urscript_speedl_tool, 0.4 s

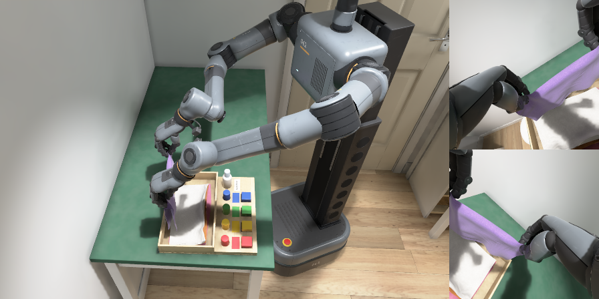R -186 863 819, 2 100 0, -100 2 -8, 0, tips 16 46 120, 24 58 124, 6 57 124, -13 52 121. L -173 862 633, 0 100 0, 100 0 7, 0, tips 17 -46 120, 25 -59 124, 6 -57 124, -13 -54 121. Base. Camera 1051, 0 72 69, 100 0 0

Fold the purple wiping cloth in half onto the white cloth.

speedl(in_tool([0.017, 0.073, 0.000, -0.01, 0.01, 0.12]), a=5) # right
rq_move(255) # right
set_thumb([0.000, 0.000, 0.000]) # right
set_index([0.000, 0.000, 0.000]) # right
set_middle([0.000, 0.000, 0.000]) # right
set_ring([0.000, 0.000, 0.000]) # right
speedl(in_tool([-0.018, -0.089, 0.003, 0.02, -0.01, 0.10]), a=5) # left
rq_move(255) # left
set_thumb([0.000, 0.000, 0.000]) # left
set_index([0.000, 0.000, 0.000]) # left
set_middle([0.000, 0.000, 0.000]) # left
set_ring([0.000, 0.000, 0.000]) # left
set_base([0.000, 0.000, 0.000])
